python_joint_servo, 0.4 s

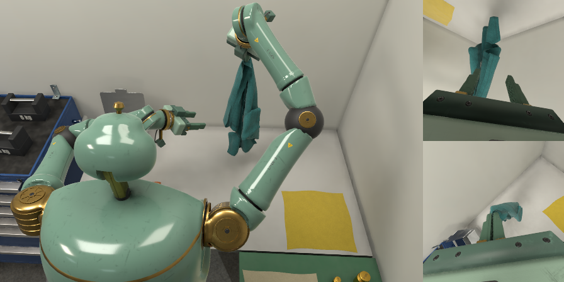R joints 139 38 -93 75 -123 115 -153, 575 -263 556, 54 -1 -84, -41 -87 -26, 2. L joints 83 17 -70 111 -157 72 22, 507 -107 332, 55 -68 -48, 78 62 2, 57. Torso joints 327. Base. Camera -321 -246 1131, 67 7 -74, 10 -100 -1
right.servo_j([2.418, 0.662, -1.625, 1.303, -2.143, 2.015, -2.664])
right.gripper.move(0.002)
left.servo_j([1.456, 0.303, -1.229, 1.945, -2.736, 1.252, 0.391])
left.gripper.move(0.057)
torso.move(0.327)
base.move(0.000, 0.000, 0.000)

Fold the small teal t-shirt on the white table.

right.servo_j([2.435, 0.657, -1.632, 1.305, -2.135, 2.039, -2.676])
right.gripper.move(0.000)
left.servo_j([1.420, 0.304, -1.227, 1.964, -2.756, 1.223, 0.406])
left.gripper.move(0.061)
